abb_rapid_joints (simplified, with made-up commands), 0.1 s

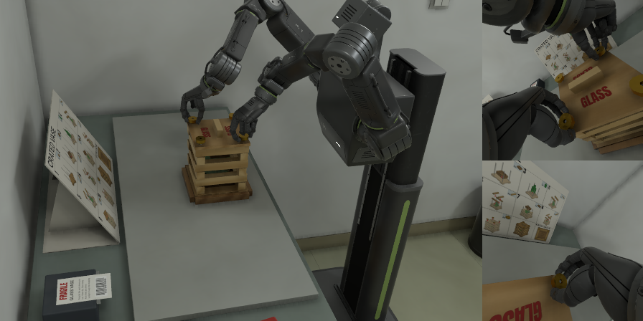R joints 140 13 -133 101 101 -75 116, 526 -102 1055, 0 0 -100, 71 -71 -1, 21, tips 13 22 104, 21 55 106, 5 56 106, -9 36 47, -18 35 42. L joints 150 12 -121 125 98 -65 116, 404 20 1057, 0 0 -100, -97 -26 0, 27, tips 13 -19 104, 20 -59 105, 5 -59 105, -8 -34 55, -18 -33 50. Torso joints 668. Base. Camera 770 1274 1788, -24 -82 -53, -97 25 5
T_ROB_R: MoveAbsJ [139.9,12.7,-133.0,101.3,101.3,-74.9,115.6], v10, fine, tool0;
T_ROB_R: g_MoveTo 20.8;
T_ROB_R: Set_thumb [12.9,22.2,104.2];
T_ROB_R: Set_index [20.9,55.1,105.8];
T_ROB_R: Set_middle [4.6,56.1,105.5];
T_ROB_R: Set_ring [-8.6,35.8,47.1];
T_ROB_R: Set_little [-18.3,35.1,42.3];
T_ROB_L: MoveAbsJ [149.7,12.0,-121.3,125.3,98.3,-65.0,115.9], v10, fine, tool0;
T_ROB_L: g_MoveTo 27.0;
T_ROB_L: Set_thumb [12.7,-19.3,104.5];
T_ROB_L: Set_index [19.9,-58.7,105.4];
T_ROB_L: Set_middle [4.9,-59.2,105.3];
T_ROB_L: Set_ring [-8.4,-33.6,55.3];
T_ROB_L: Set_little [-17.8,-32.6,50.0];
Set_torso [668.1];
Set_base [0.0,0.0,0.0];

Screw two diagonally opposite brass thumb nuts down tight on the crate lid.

T_ROB_R: MoveAbsJ [140.1,14.1,-132.6,102.7,99.7,-73.3,112.8], v60, fine, tool0;
T_ROB_R: g_MoveTo 22.2;
T_ROB_R: Set_thumb [12.9,21.4,104.1];
T_ROB_R: Set_index [20.5,55.7,105.6];
T_ROB_R: Set_middle [4.6,56.8,105.2];
T_ROB_R: Set_ring [-8.7,35.6,47.7];
T_ROB_R: Set_little [-18.0,35.1,42.3];
T_ROB_L: MoveAbsJ [149.7,12.5,-121.4,125.9,97.4,-64.4,115.9], v30, fine, tool0;
T_ROB_L: g_MoveTo 18.3;
T_ROB_L: Set_thumb [12.7,-24.3,104.5];
T_ROB_L: Set_index [19.9,-53.7,105.4];
T_ROB_L: Set_middle [4.9,-54.2,105.3];
T_ROB_L: Set_ring [-8.4,-33.6,54.7];
T_ROB_L: Set_little [-17.4,-32.4,50.2];
Set_base [0.1,0.1,0.0];
